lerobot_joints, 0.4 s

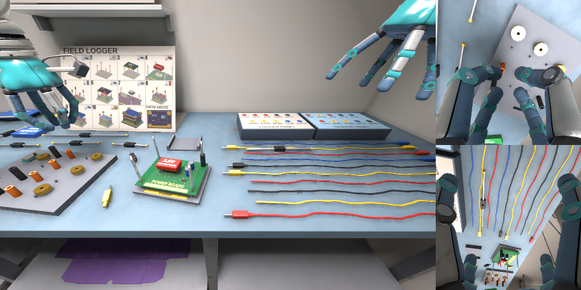R joints 80 72 -74 98 -73 81 75, 467 -302 206, -4 18 -98, -83 54 13, 126, tips 0 -73 123, 72 0 123, 0 72 123, -72 0 123. L joints 81 73 -90 98 -84 71 -74, 468 364 122, 0 1 -100, -41 -91 -1, 24, tips 0 19 123, 19 0 123, 0 -18 123, -18 0 123. Torso joints 505. Base. Head 0 34. Camera 165 0 267, 82 0 -57, 0 -100 0
{"right_j1.pos": 80.0, "right_j2.pos": 72.2, "right_j3.pos": -74.1, "right_j4.pos": 98.3, "right_j5.pos": -73.1, "right_j6.pos": 80.7, "right_j7.pos": 75.3, "right_grip.pos": 100, "right_thumb_x.pos": 0.0, "right_thumb_y.pos": -72.6, "right_thumb_z.pos": 123.2, "right_index_x.pos": 72.4, "right_index_y.pos": 0.0, "right_index_z.pos": 123.3, "right_middle_x.pos": 0.0, "right_middle_y.pos": 72.4, "right_middle_z.pos": 123.3, "right_ring_x.pos": -72.4, "right_ring_y.pos": 0.0, "right_ring_z.pos": 123.3, "left_j1.pos": 80.6, "left_j2.pos": 72.8, "left_j3.pos": -90.2, "left_j4.pos": 98.4, "left_j5.pos": -84.1, "left_j6.pos": 71.3, "left_j7.pos": -73.6, "left_grip.pos": 19, "left_thumb_x.pos": 0.0, "left_thumb_y.pos": 18.9, "left_thumb_z.pos": 123.0, "left_index_x.pos": 18.8, "left_index_y.pos": 0.0, "left_index_z.pos": 123.0, "left_middle_x.pos": 0.0, "left_middle_y.pos": -18.4, "left_middle_z.pos": 123.4, "left_ring_x.pos": -18.4, "left_ring_y.pos": 0.0, "left_ring_z.pos": 123.3, "t1.pos": 504.9, "forward.pos": 0.0, "left.pos": 0.0, "turn_left.pos": 0.0, "pan.pos": 0.1, "tilt.pos": 34.4}

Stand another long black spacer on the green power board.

{"right_j1.pos": 80.0, "right_j2.pos": 72.2, "right_j3.pos": -74.1, "right_j4.pos": 98.2, "right_j5.pos": -73.1, "right_j6.pos": 80.7, "right_j7.pos": 75.2, "right_grip.pos": 100, "right_thumb_x.pos": 0.0, "right_thumb_y.pos": -72.5, "right_thumb_z.pos": 123.2, "right_index_x.pos": 72.3, "right_index_y.pos": 0.0, "right_index_z.pos": 123.3, "right_middle_x.pos": 0.0, "right_middle_y.pos": 72.3, "right_middle_z.pos": 123.3, "right_ring_x.pos": -72.3, "right_ring_y.pos": 0.0, "right_ring_z.pos": 123.3, "left_j1.pos": 76.2, "left_j2.pos": 76.1, "left_j3.pos": -89.6, "left_j4.pos": 90.3, "left_j5.pos": -82.5, "left_j6.pos": 69.7, "left_j7.pos": -88.2, "left_grip.pos": 19, "left_thumb_x.pos": 0.0, "left_thumb_y.pos": 18.9, "left_thumb_z.pos": 123.0, "left_index_x.pos": 19.0, "left_index_y.pos": 0.0, "left_index_z.pos": 123.0, "left_middle_x.pos": 0.0, "left_middle_y.pos": -18.5, "left_middle_z.pos": 123.3, "left_ring_x.pos": -18.4, "left_ring_y.pos": 0.0, "left_ring_z.pos": 123.4, "t1.pos": 504.9, "forward.pos": 0.0, "left.pos": 0.0, "turn_left.pos": 0.0, "pan.pos": 0.2, "tilt.pos": 34.4}
